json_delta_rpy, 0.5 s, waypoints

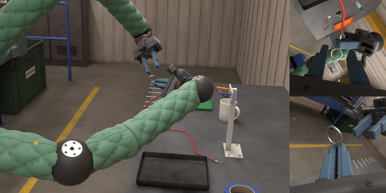R 748 367 310, -77 62 -16, 33 59 74, 4. L 715 451 342, 37 -77 -52, 78 -5 62, 33. Camera 935 -964 755, -16 92 -35, 98 18 2

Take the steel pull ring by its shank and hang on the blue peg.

{"right": {"position": {"x": 26.5, "y": 9.2, "z": -6.3}, "rotation": {"roll": -0.3, "pitch": 11.4, "yaw": -19.0}, "grip": 0.00}, "left": {"position": {"x": -14.0, "y": 27.5, "z": 18.9}, "rotation": {"roll": -0.1, "pitch": 0.0, "yaw": -0.5}, "grip": 0.33}}
